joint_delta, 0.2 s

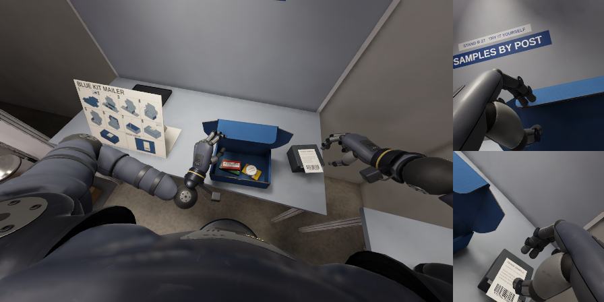R joints 40 96 -62 136 40 -27 53, 423 -288 229, 21 16 -96, 92 30 25, 38, tips 15 18 125, 24 70 125, 6 72 125, -10 40 66, -21 39 60. L joints 53 43 -118 127 -66 -91 131, 423 76 203, 79 -43 -44, -54 -18 -82, 36, tips 14 -22 123, 24 -72 126, 8 -74 125, -10 -41 66, -21 -39 60. Torso joints 752. Base. Camera 117 11 668, 51 8 -86, 16 -99 0

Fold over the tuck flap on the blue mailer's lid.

R510467452495340489710495t500507499i500498500m500497499r500500499l500500499 L509541490498499525607496t501499501i500501500m499505500r500500500l500500500 T501 B500500500
